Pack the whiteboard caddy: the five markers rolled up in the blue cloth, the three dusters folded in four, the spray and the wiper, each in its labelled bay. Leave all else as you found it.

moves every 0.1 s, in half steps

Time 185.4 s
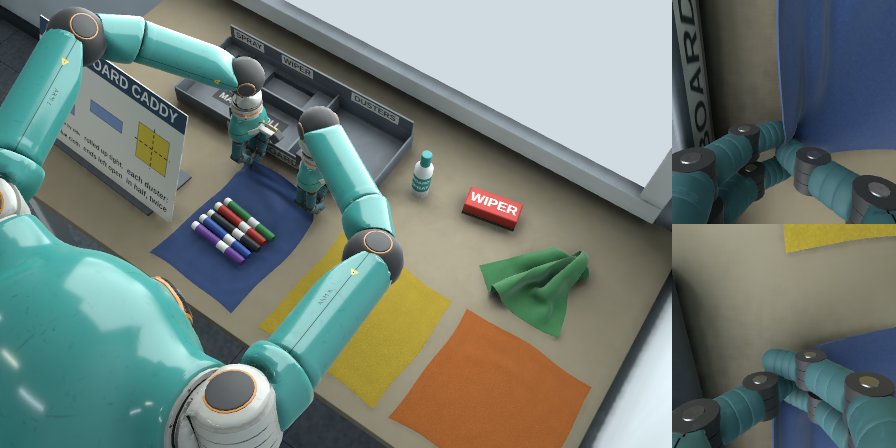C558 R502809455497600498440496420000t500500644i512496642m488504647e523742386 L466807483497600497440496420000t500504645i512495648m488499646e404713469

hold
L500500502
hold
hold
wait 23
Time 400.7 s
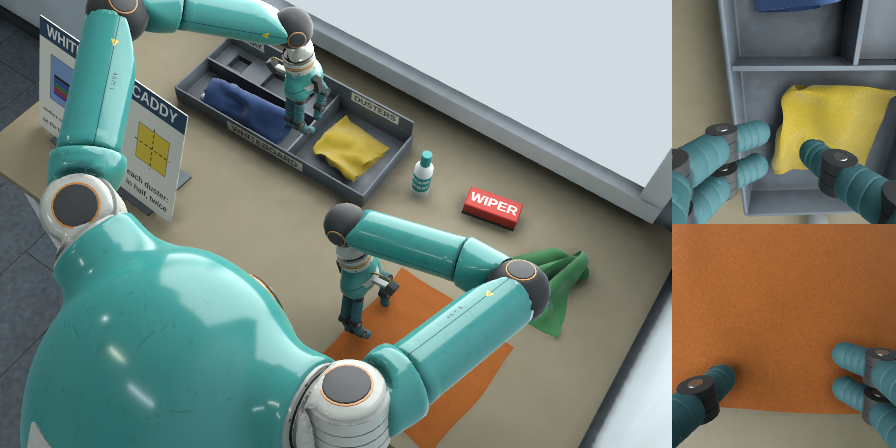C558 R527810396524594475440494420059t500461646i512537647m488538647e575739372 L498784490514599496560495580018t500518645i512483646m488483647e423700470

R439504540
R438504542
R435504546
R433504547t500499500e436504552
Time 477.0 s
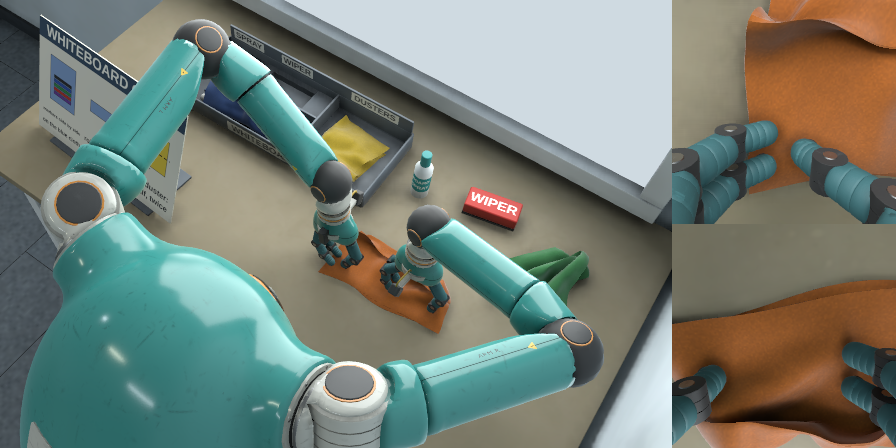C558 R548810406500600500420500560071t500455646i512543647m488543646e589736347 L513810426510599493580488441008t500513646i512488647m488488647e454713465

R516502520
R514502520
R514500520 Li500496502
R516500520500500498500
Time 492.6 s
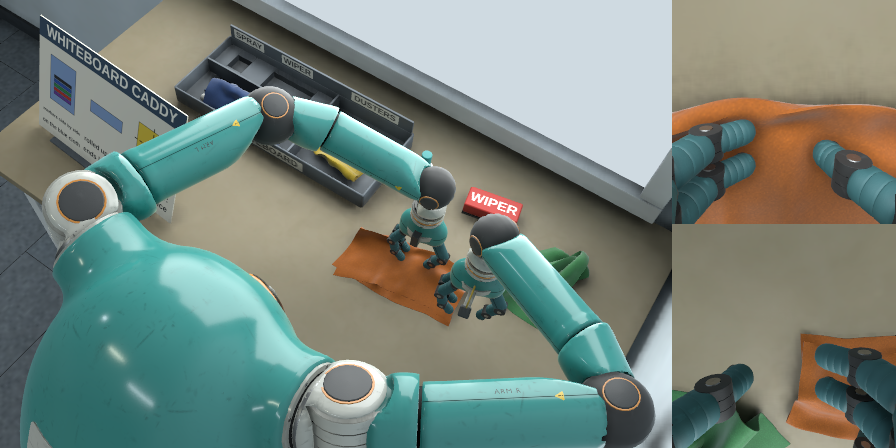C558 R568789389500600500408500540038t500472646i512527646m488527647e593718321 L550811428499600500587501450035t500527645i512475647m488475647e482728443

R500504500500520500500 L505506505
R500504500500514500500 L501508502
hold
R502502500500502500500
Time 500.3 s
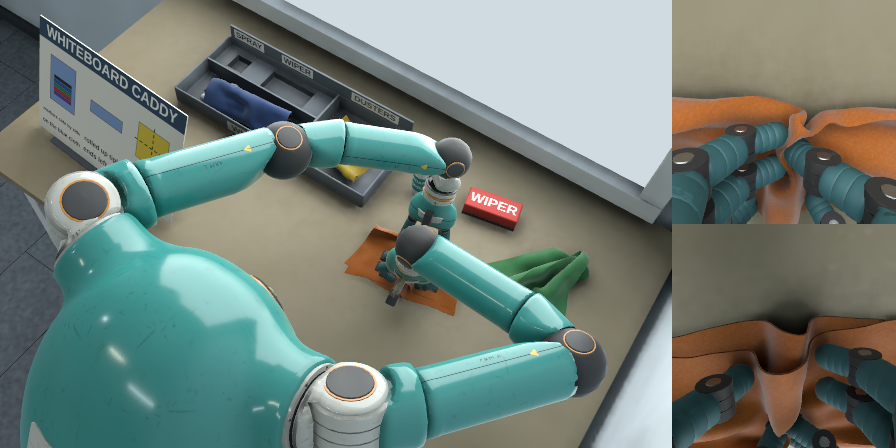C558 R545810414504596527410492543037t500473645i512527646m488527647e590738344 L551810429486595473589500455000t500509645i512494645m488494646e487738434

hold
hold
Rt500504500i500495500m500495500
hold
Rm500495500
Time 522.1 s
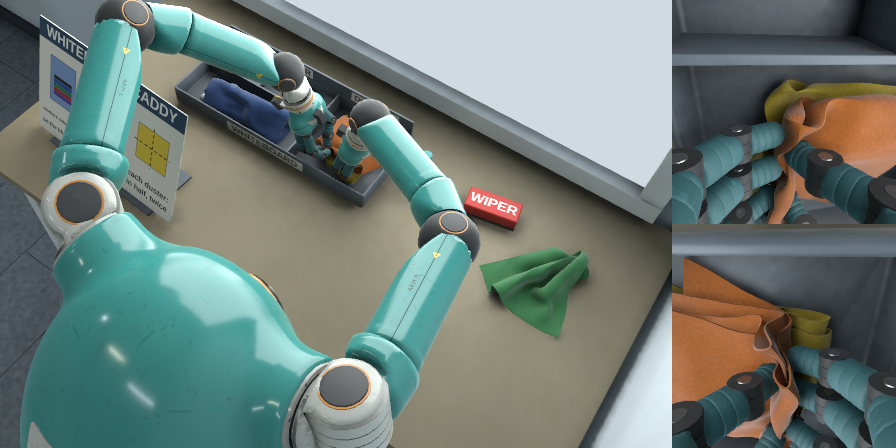C558 R519804479488594532445521419004t500490645i512511646m488510646e551738392 L504803489532595503554479582003t500511644i512490646m488490646e424708472

Rt500490501i500507502m500508500 Lt500509502i500491502m500491501
Rt500496501i500503501m500505501 Lt500504501i500496501m500496501
Rm500501500 Li500499500
Rt500501500
Rm500499500
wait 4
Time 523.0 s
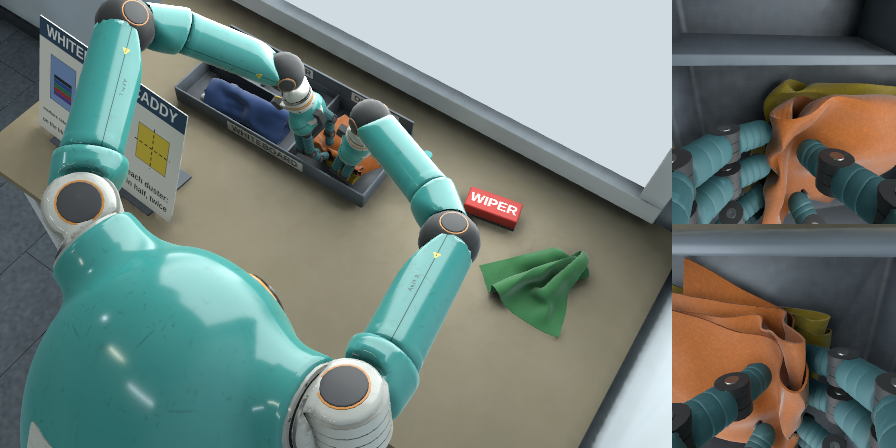C558 R519804479488594532445520419014t500484646i512515647m488515647e551738392 L504803489532595503554479582015t500517646i512485647m488484647e424708472

R499498498 L500498500
R499496496498500501500 L499494498498502501500
R498490493 L495490495497502503500
R494488492498500501500 L491490494497500503500
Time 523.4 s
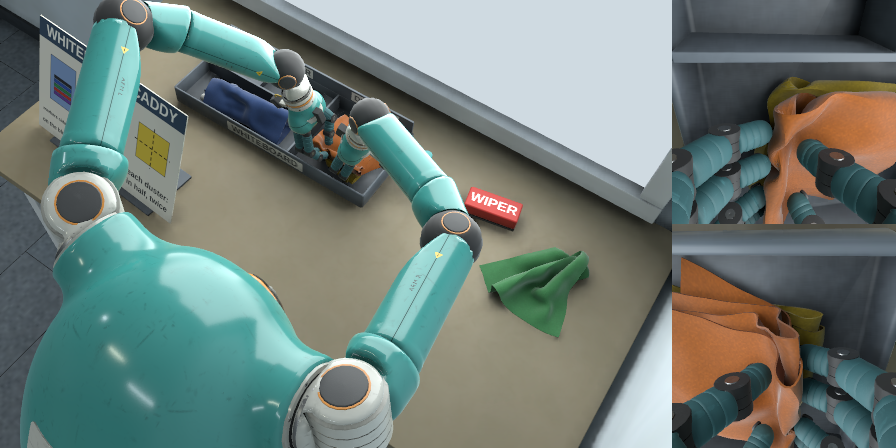C558 R518803478487594531445519419014t500484646i512515647m488515647e552738392 L504801488531595501555481581015t500517646i512485647m488484647e424708472

R494488490495500503500e504486501 L490488491497500503500
R493488488495500503500 L490488489497500503500
R493486488496500501500 L490488489497498503500
R493484486496500501500 L490486489497498503500
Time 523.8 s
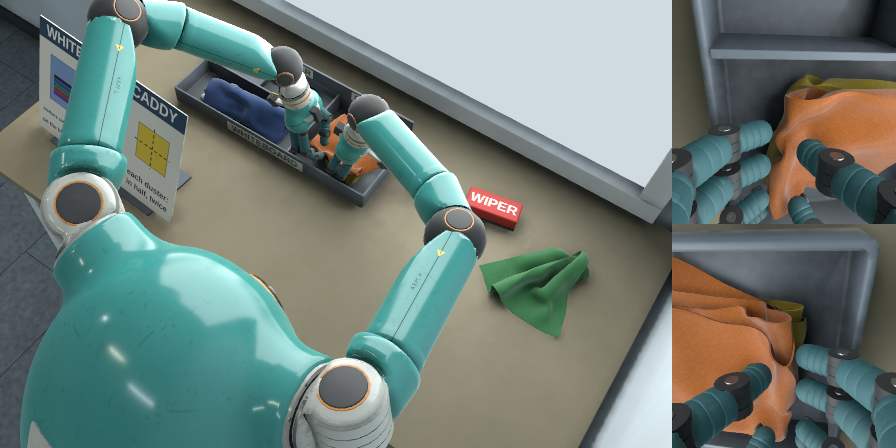C558 R516800475485595528445516418014t500484646i512515647m488515647e553735392 L501799486528596499555484582015t500517646i512485647m488484647e422706472

R493484486494500501500 L488484489499500506500
R493480486494502499500 L488480491499500506500e499480496
R495470486492502498500 L487472495498500508500
R499460485490502498500 L486462497498502508500
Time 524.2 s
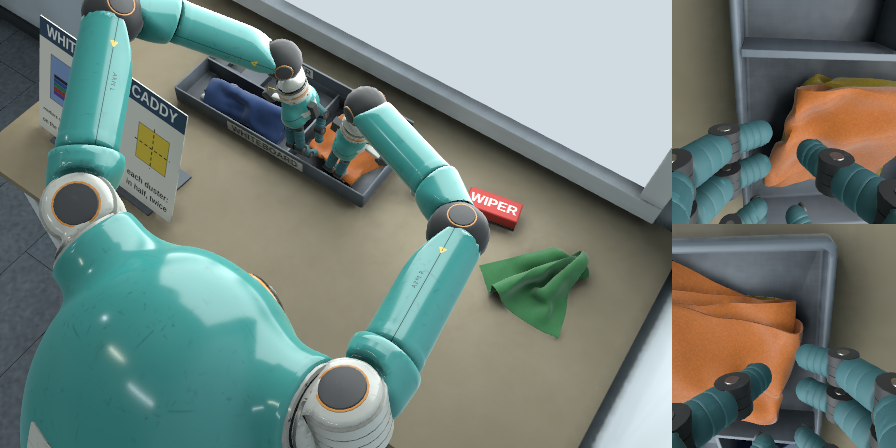C558 R515794472486596523444512418014t500484646i512515647m488515647e554732392 L498793484523597498556488582015t500517646i512485647m488484647e421702471

R502450484489502495500 L480454499498502510500
R504444484489502495500 L479448503498500510500
R503450488490502498500 L483452504498500508500
R504464491492502498500 L487466503499500506500
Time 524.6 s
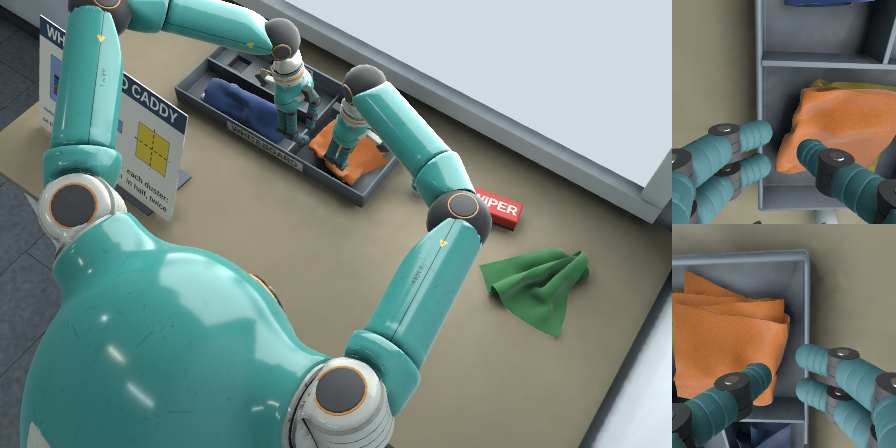C558 R516783469489598516443507418014t500484646i512515647m488515647e553725393 L494783484518598497556493582015t500517646i512485647m488485647e417697469

R503480495 L495480503
hold
R500500500 L500500500
hold
B500501499
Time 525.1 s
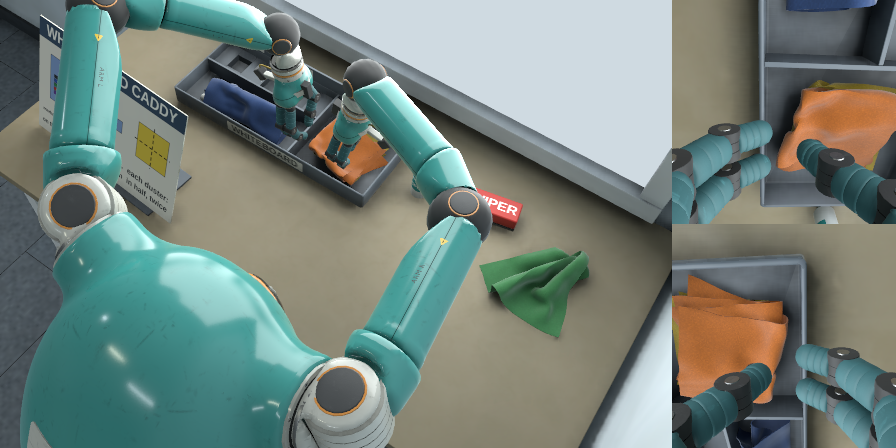C558 R516781468490598515443506418014t500484646i512515647m488515647e553723393 L494782484517598496557493582015t500517646i512485647m488485647e417696469

B500501490
B501500473
B502500456
B503500445
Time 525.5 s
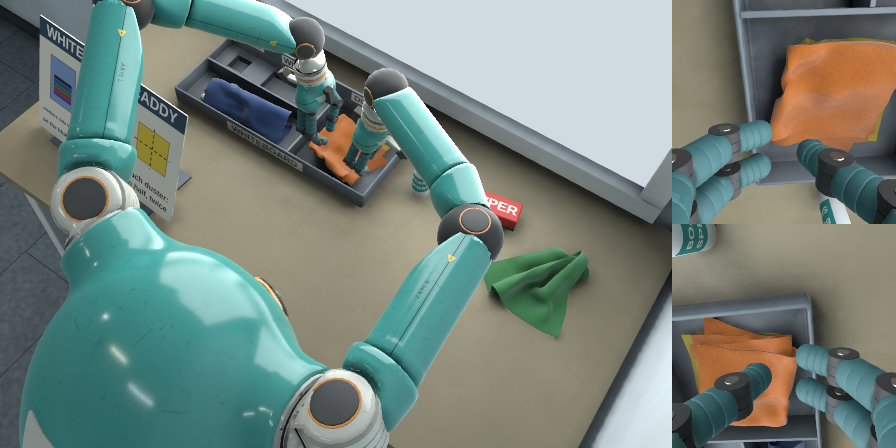C558 R528781462491598516435507424014t500484646i512515647m488515647e556723386 L507782480517598495564493576015t500517646i512485647m488485647e426696472

B503500441
B502500444
B502501454
B501501471
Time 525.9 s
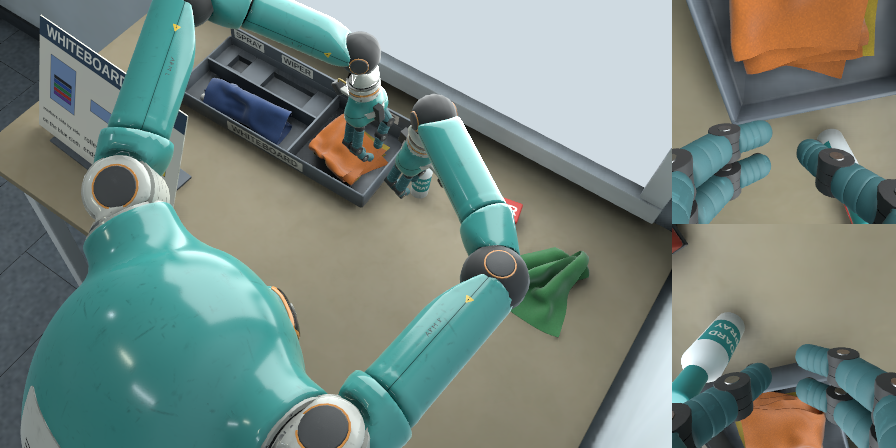C558 R547781450494598517424507435014t500484646i512515647m488515647e563724369 L529781471515599492575493565015t500517646i512485647m488485647e449696475

B501500488
hold
hold
hold
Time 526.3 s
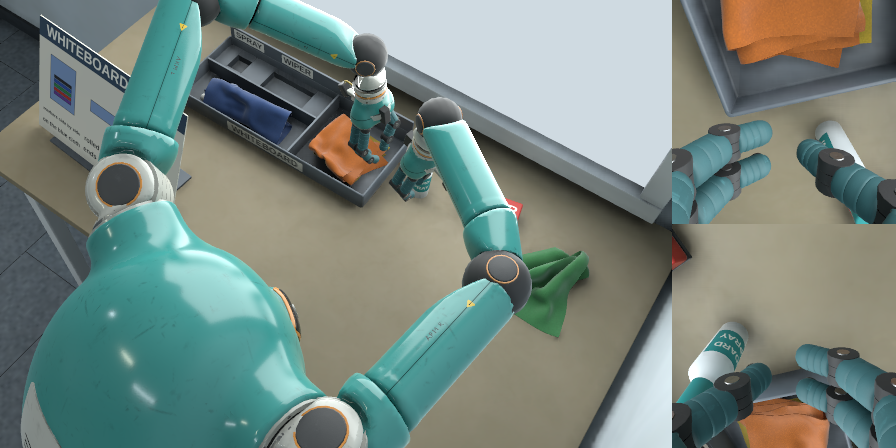C558 R548782449494598517424506436014t500484646i512515647m488515647e563724367 L530782471515598492576493565015t500517646i512485647m488485647e452696476

hold
R510498492498504500500t500495500i500504500m500505500 L508498492502508500500t500505500i500495500m500495500
R521496482498510500500t500492500i500508500m500508500 L516494483504516501500t500507500i500493500m500494500
R531494473496514499500 L525492473507524504500m500494500
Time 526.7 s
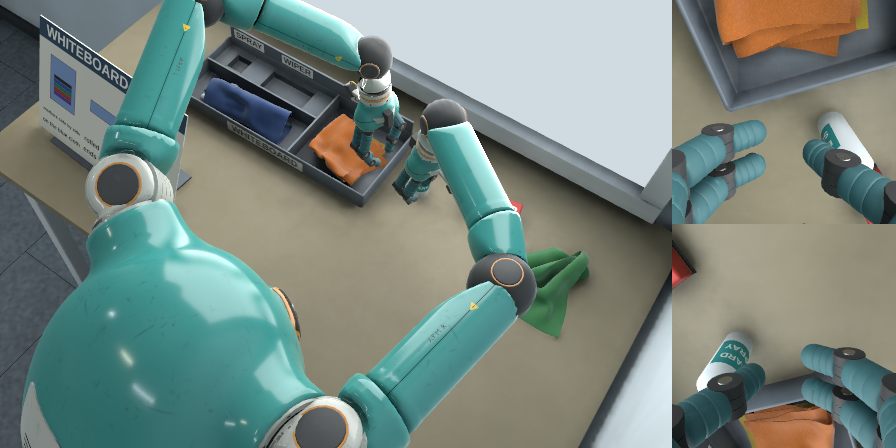C558 R550781447495599516421506439025t500478646i512520647m488520647e565723365 L532781468514599493581492558024t500522646i512480647m488480647e454696475

R540494464496518499500 L529490466509532504500t500503500i500497500
R542494463494520499500 L532492463509536504500
R542494463494520501500 L534492463509536504500
R542496465494520501500 L533492465507534504500
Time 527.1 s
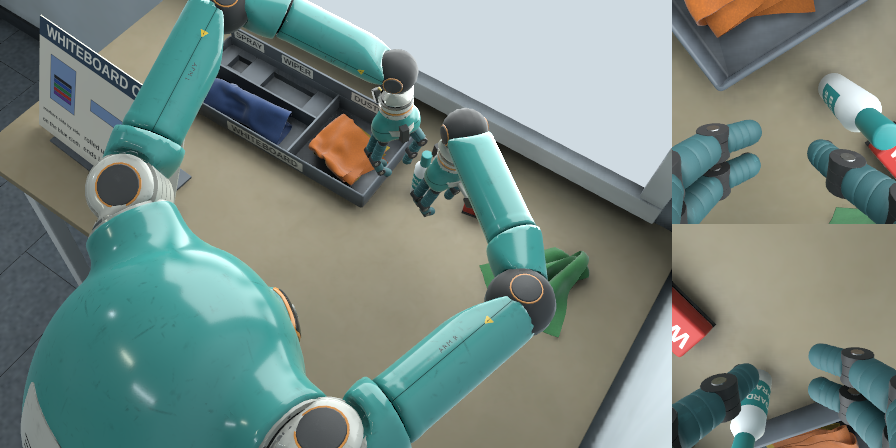C558 R560780438497599513413504452030t500476646i512523647m488523647e570722359 L539779460509600497594492534028t500523646i512478647m488478647e463696472

R542496463494520499500 L531494464507534504500
R540496464494520499500e517488471 L531496464509534504500
R542498465494520499500e517488473 L533498465509536504500
R542498465494520499500e517492473 L533498467509536504500
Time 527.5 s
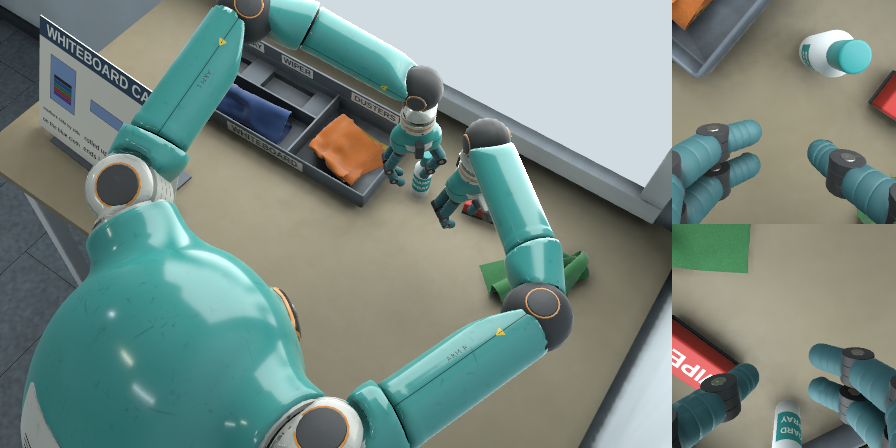C558 R569779430500600509406503465030t500476646i512523647m488523647e574720353 L546778453505600502600495508028t500523646i512478647m488478647e473696467

R542500465494520499500e514496475 L530500468509534504500e540498473
R541496467494520499500 L532496469508534502500e538498472
R539500466494520499500 L532498469506536501500e533502475
R539504466494520501500 L530504470502536500500
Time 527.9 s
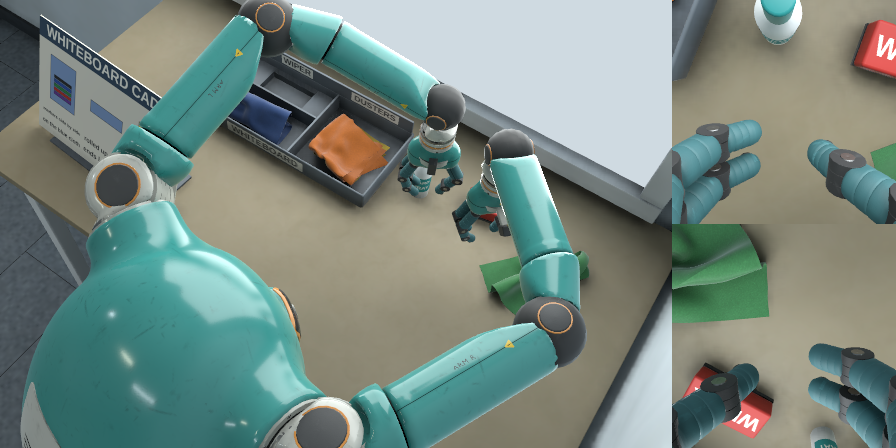C558 R578779423502600504402503480030t500476646i512523647m488523647e577720347 L553778446504600506598497480028t500523646i512478647m488478647e482696461

R539498468496520499500 L531502473502536500500
R539502468498522500500 L530506470502536500500
R539502468500522500500 L530504470500536498500
R539502468500524502500 L529504472500536498500
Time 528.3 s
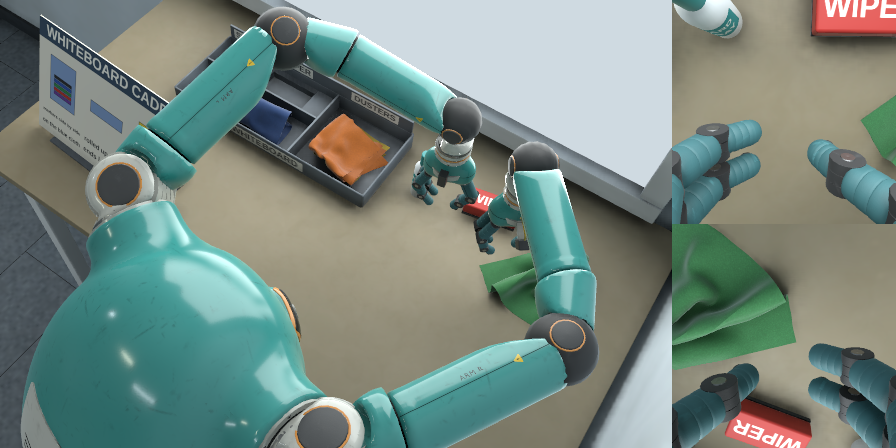C558 R586779415502600503400502497030t500476646i512523647m488523647e580720342 L560779440506600505589497454028t500523646i512478647m488478647e487699457

R537504468500524502500 L529506472500536500500
R536508470498522500500 L529510472502536500500
R538508470498522500500e508496477 L529510472502536500500
R537510468500522502500 L529510472500536500500
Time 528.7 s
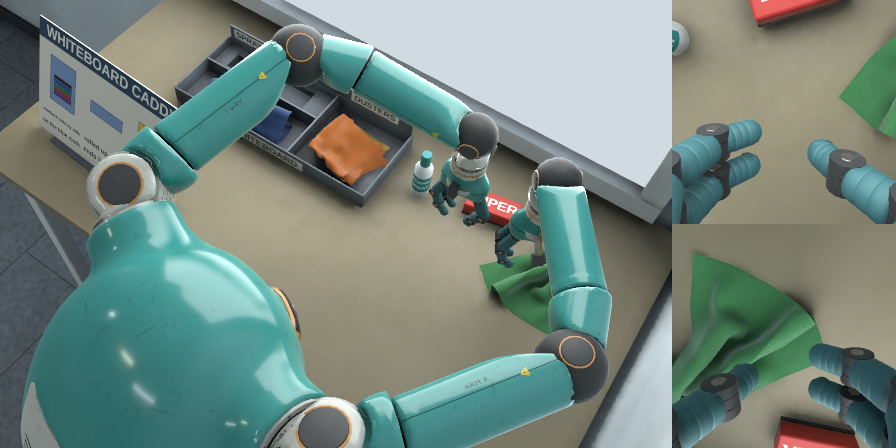C558 R595781408502600501401501515030t500476646i512523647m488523647e582720336 L567781434506600504573498431028t500523646i512478647m488478647e493703452

R536510470500522502500 L529510474500536498500
R536512470500524500500 L531512475500536498500
R536512472500524500500 L529514474502536500500
R536514472500522502500 L529514474502536500500
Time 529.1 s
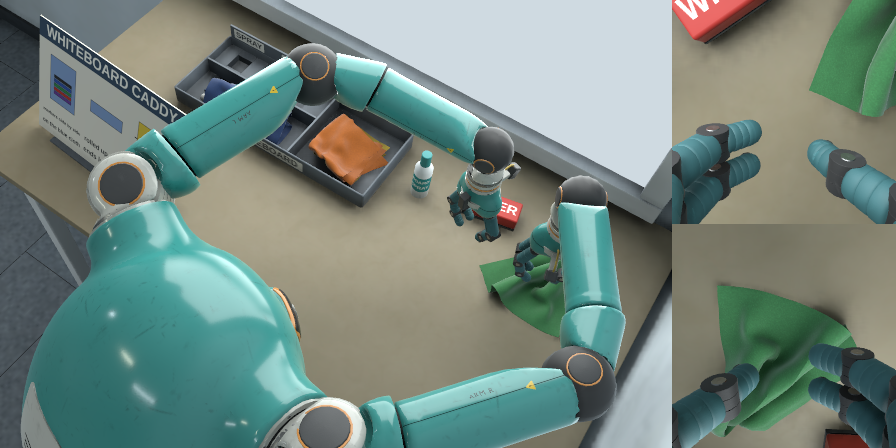C558 R603783402501600501405500532030t500476646i512523647m488523647e584721331 L573783428507600503551499414028t500523646i512478647m488478647e499708447

R536514472500522502500 L529514476500536498500
R534516471498522500500 L528518478500536498500
R534514471498522500500 L528516478502534500500
R528512478500518500500 L521514481502528500500
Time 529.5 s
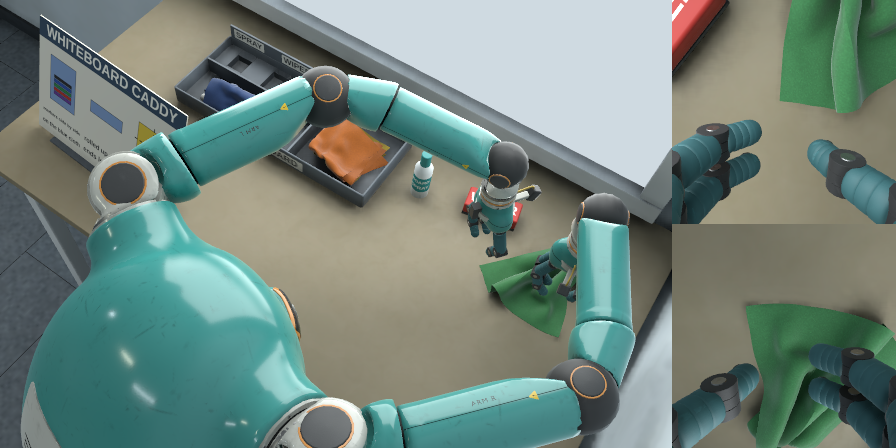C558 R610787396500600500412500547030t500476646i512523647m488523647e585723327 L580787423508600502526500404028t500523646i512478647m488478647e504713441

R520510484500514500500 L516510485500520500500
R508506492 L508506494500510498500
hold
hold
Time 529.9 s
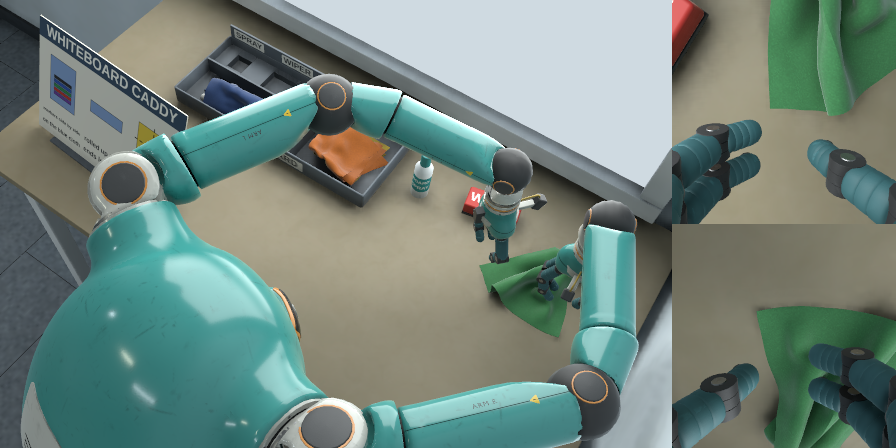C558 R612788394500600500414500551030t500476646i512523647m488523647e585724326 L581788422509600502520500402028t500523646i512478647m488478647e505715439

L500498500500500500500
hold
R500502500 L502502500
R500512500 L506512499496500499500
R498524500500498500500e500504502 L513522499492500498500
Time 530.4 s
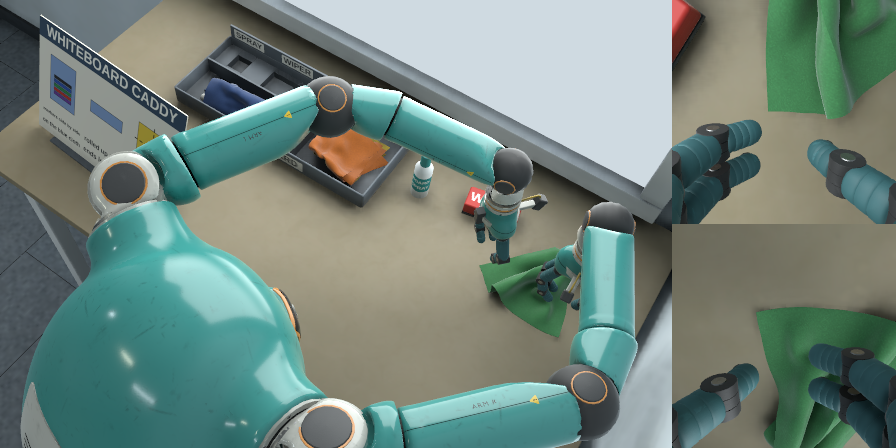C558 R612790394500600500414500551030t500476646i512523647m488523647e585724326 L582789422509600500520498402028t500523646i512478647m488478647e505716438

R499538498500496500500 L519534497488502497500
R497546497500494500500 L524540496484502496500
R497550495500494500500 L521544497483500496500
R499542498500494500500 L519538498483500494500
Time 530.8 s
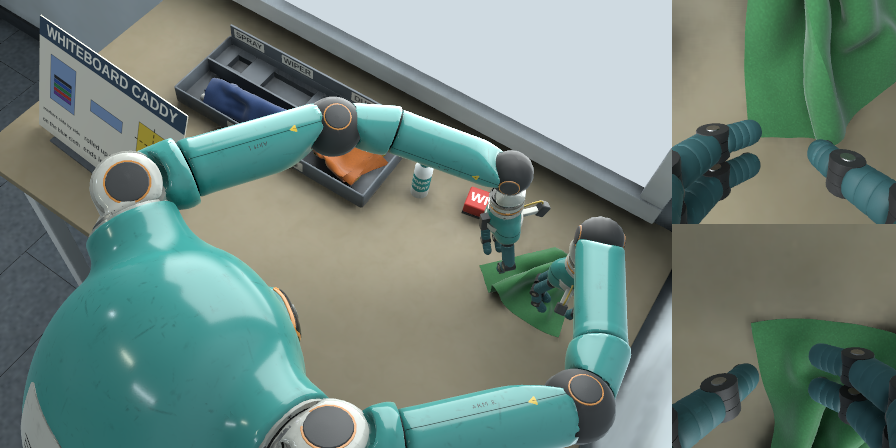C558 R611799393500600500412500547030t500476646i512523647m488523647e585728326 L587798421512599488519486403028t500523646i512478647m488478647e507725436

R499538498500494500500 L515536499485502494500
R498532500500496500500 L508532500487502495500
R500528500 L504526499493500496500
R500526500 L502524500496500499500
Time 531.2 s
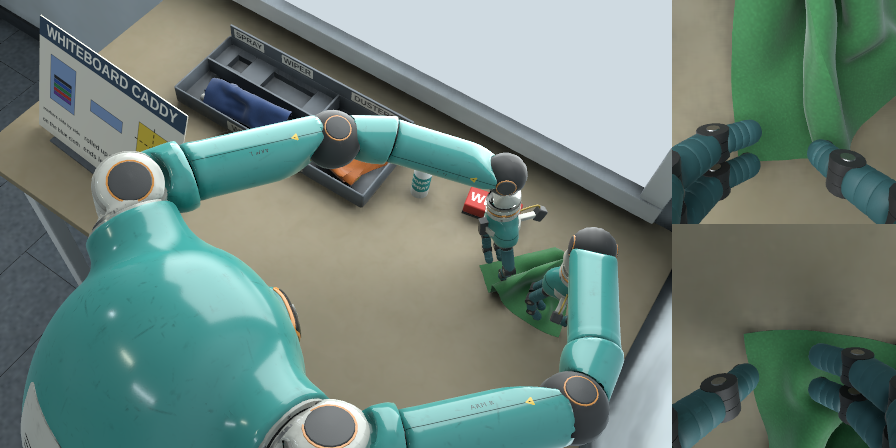C558 R611806393500600500411500545030t500476646i512523647m488523647e585732326 L588805420515597480517478404028t500523646i512478647m488478647e507732435

R500522500 L500522498
R500520500 L498522500
R500518500 L500518500
R500514500 L500514500
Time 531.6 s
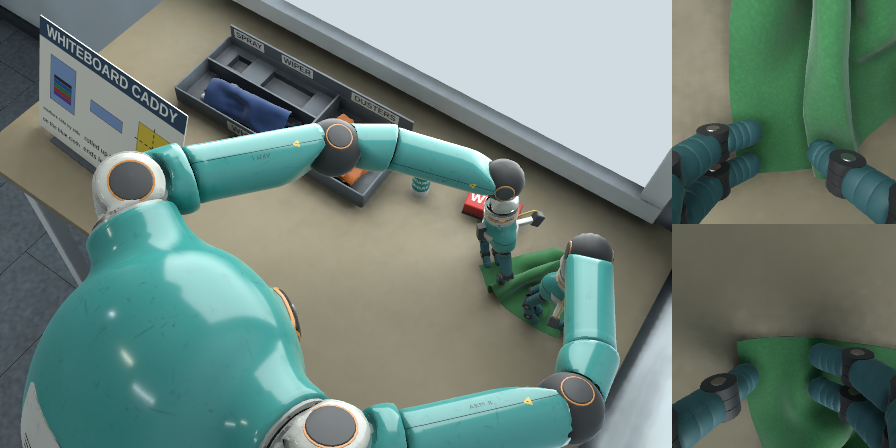C558 R611810393500600500411500545030t500476646i512523647m488523647e585735327 L588809420514597480517477404028t500523646i512478647m488478647e507735433

R500508500 L500510500
R500506498 L500506500
L500506500
Rm500501500
hold
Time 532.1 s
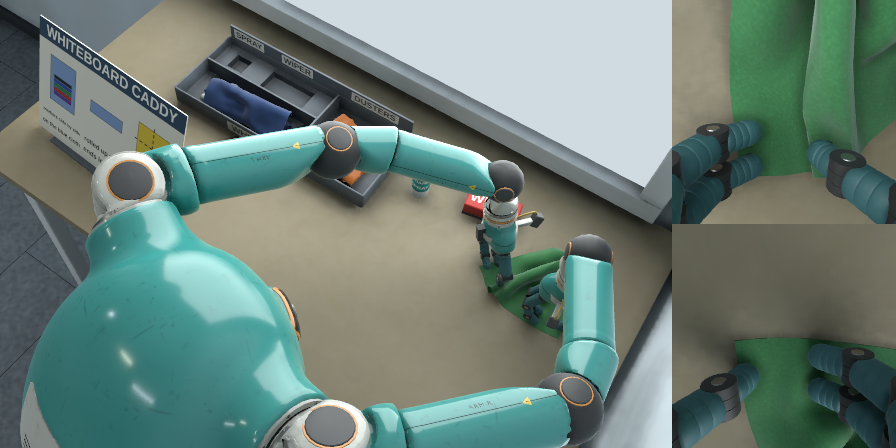C558 R611811393500600500411500545030t500476646i512523646m488522646e584735327 L588810421514597480517478404027t500523646i512478647m488480646e507736433

Lm500498501
Lm500497501
Rt500505499i500496500m500497500
Rt500506500i500495500m500496500
hold
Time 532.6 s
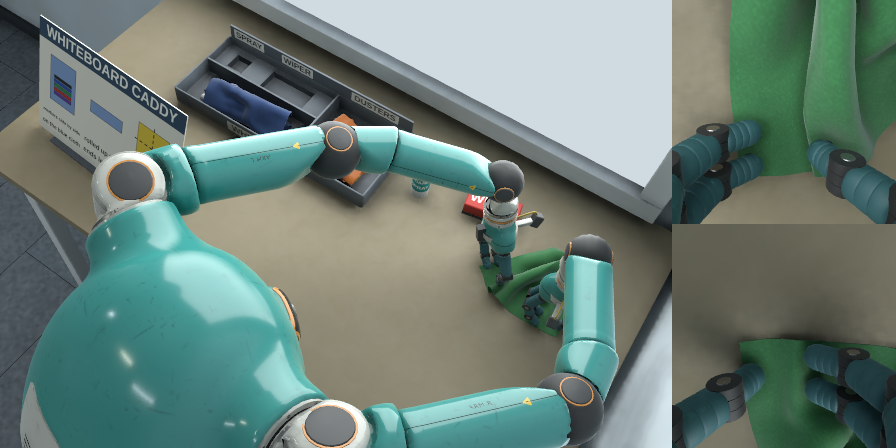C558 R611811393500600500411500545022t500480645i512519646m488520646e584735327 L588810420514597480517478404027t500523646i512478647m488479646e507736433

Rt500505500i500496500m500496500 Lm500496502
Rt500505500i500496501m500496501
Rt500505500
Rt500505500i500496500m500496500 Lm500496502
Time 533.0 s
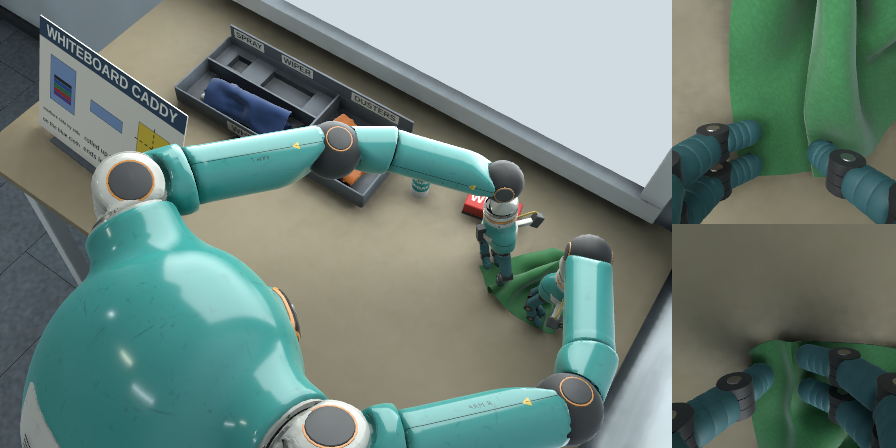C558 R611811393500600500411500545013t500486646i512515647m488516647e584735327 L588809420514597480517478404027t500523646i512478647m488479646e507736433

Rt500505500i500495500m500495500
Rt500505500i500495500m500495500 Lm500495502
Rt500505500i500496500m500496500
Rt500505500i500496500m500496500
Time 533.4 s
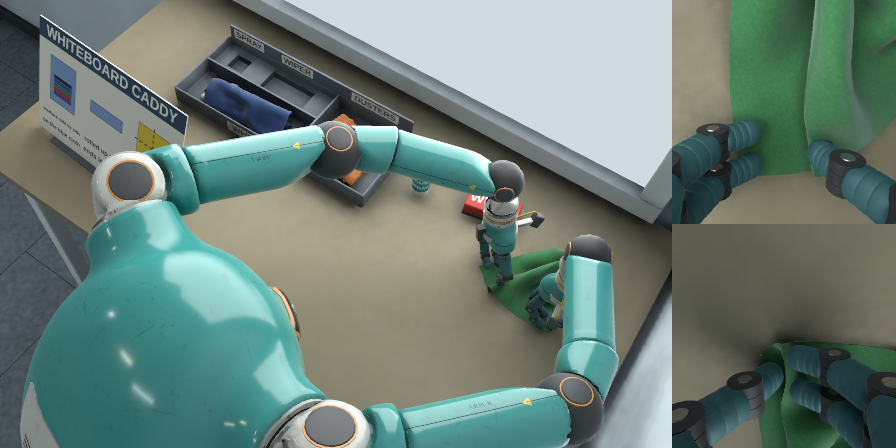C558 R611811393500600500411500545002t500491646i512510646m488510646e585735327 L588809420514597480517478404028t500523646i512478647m488479647e507736433

Rt500505500i500496501m500496501
Rt500506499i500496500m500496500 Lm500494501
Rt500507499i500495500m500495500
Rt500502499i500494500m500494500
Ri500499499m500493499
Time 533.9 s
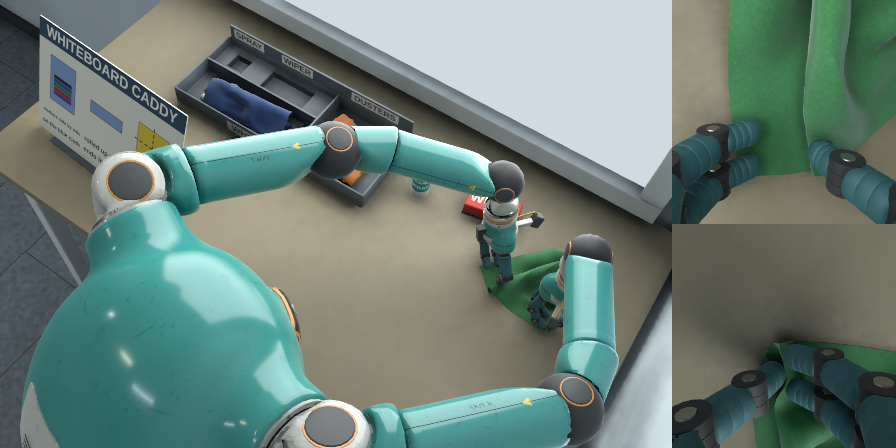C558 R611810393500600500411500545000t500491647i512507648m488508648e585735327 L588809420514597480517478404028t500523646i512478647m488478646e507736433

Rt500510496i500494497m500494497
Rt500521490i500487494m500488493
Rt500529483i500480490m500481489 Lm500494502
Rt500529482i500479489m500479489
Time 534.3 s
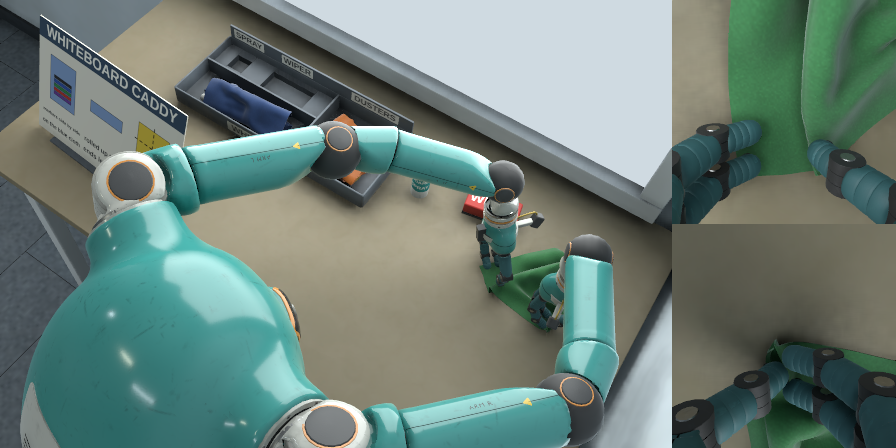C558 R611811393501600500411500545000t500494646i512507647m488506646e585735327 L588809420514597480517478404028t500523646i512478647m488478646e507736433

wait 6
Lm500494503
hold
hold
hold
hold
hold
L498506501500496500500
L495506503500492502500m500493502
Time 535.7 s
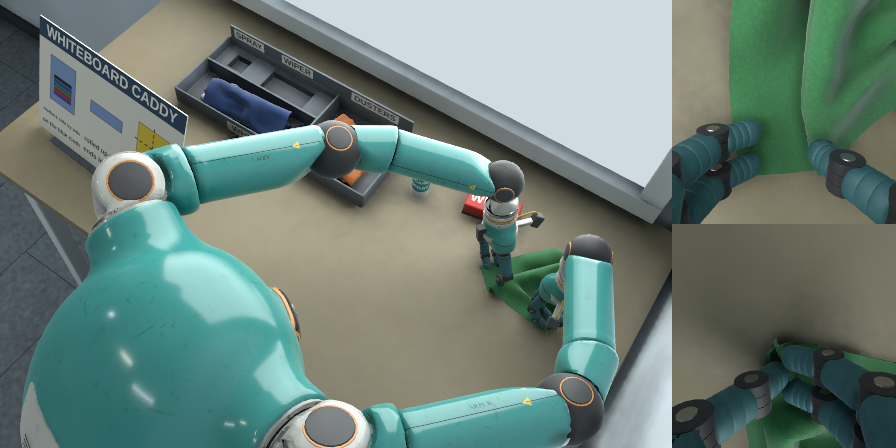C558 R611811393501600500411500545000t500494646i512507646m488506646e585735327 L588809420515597480518478404028t500523646i512478647m488478647e507736433

L492508506498486501500m500493501
L490508508498482501500
L487508511499482504500
L487506509499482504500
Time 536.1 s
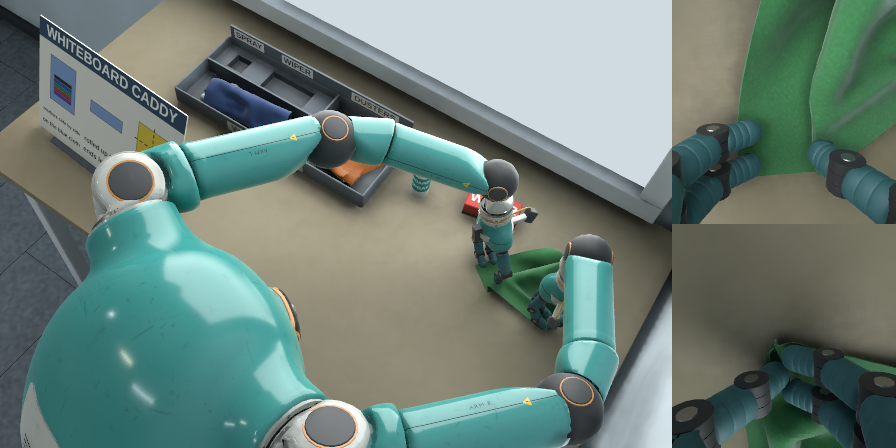C558 R611811393500600500411500545000t500494646i512507646m488506646e585735327 L586809422515597481530477407028t500524646i512478647m488478646e506734438

L487506509499480504500
L487506509497480503500
L487506509497480503500
L487506509499480504500
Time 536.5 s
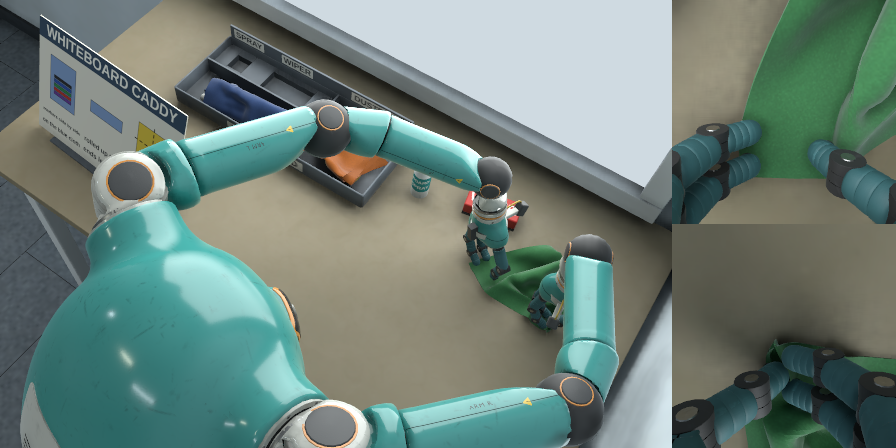C558 R611811393500600500411500545000t500494646i512507646m488506646e585735327 L584809423516597482544477413028t500523646i512478647m488478646e503733442

L487506509499482504500m500493502e492488515
L488506507499482504500e493488513
L490506508500484502500e493492513
L492506506500490502500
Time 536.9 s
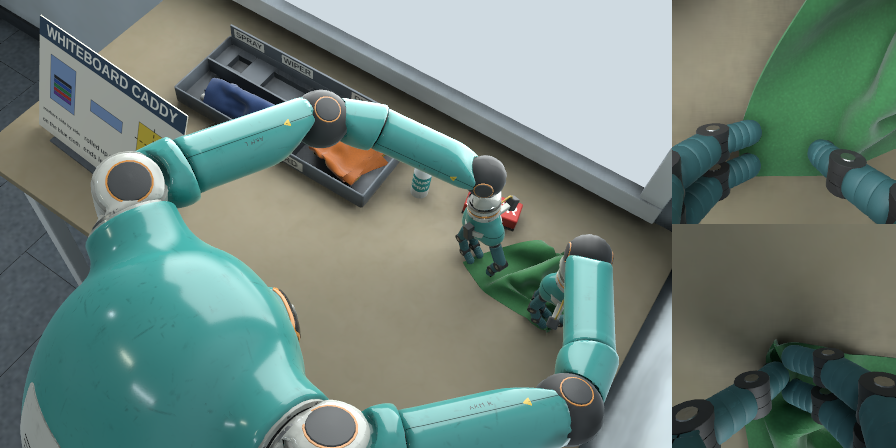C558 R611811393500600500411500545000t500494646i512507646m488506646e585735327 L582809425516597484555478420028t500523646i512478647m488478646e502730445

L495506505500494502500
hold
hold
hold
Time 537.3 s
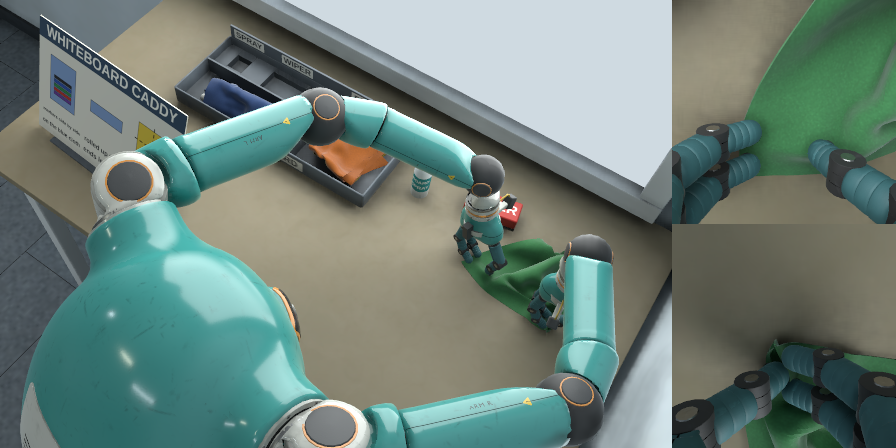C558 R611811393500600500411500545000t500494646i512507646m488506646e584735327 L581809425516597484557478421028t500523646i512478647m488478647e502730445

hold
hold
L500504498503500503500t500502500i500498500m500491502
L503502497506500508500
L505502495512500511500m500491502
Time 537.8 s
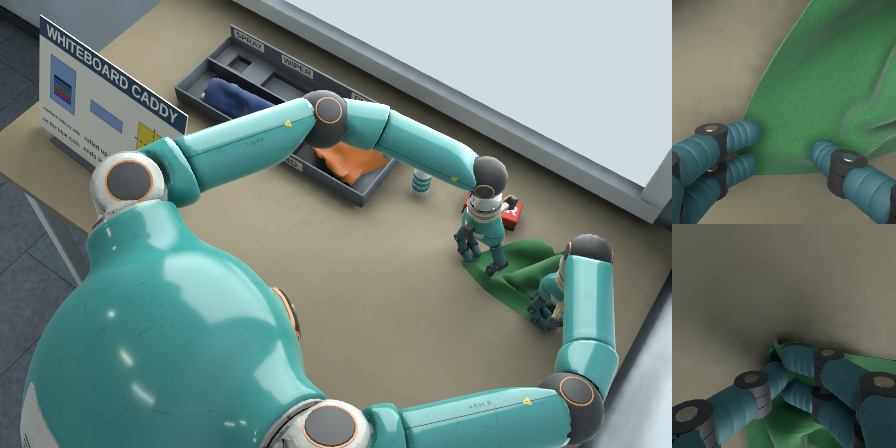C558 R611811393501600500411501545000t500494646i512507646m488506646e584735327 L582809425514598486558481421032t500525646i512477647m488475647e503730443

L508500494515500514500m500493501
L508502494513500514500
L506504493510500509500m500499500
L505506497509500506500m500505499
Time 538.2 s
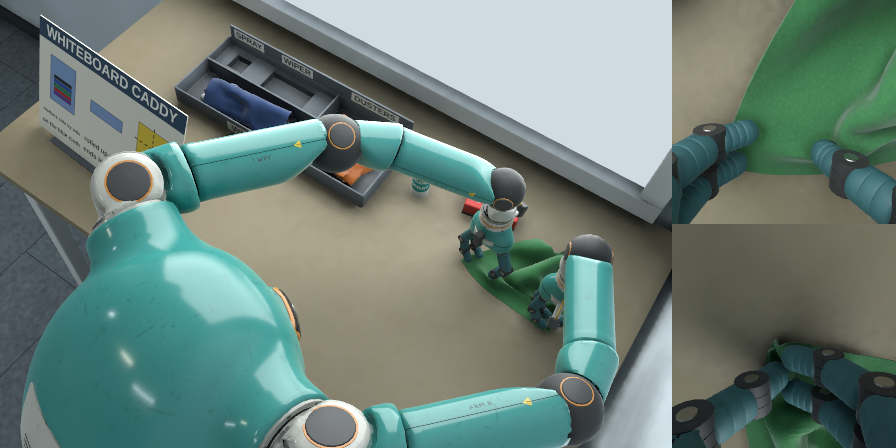C558 R611811393500600500411500545000t500494646i512507646m488506646e585735327 L583810424505600495559493420035t500525646i512476647m488469648e508731432

L505508497506500508500m500506499
L503510495505500505500m500507499
L501510496505500503500m500505499
L500508498m500504499
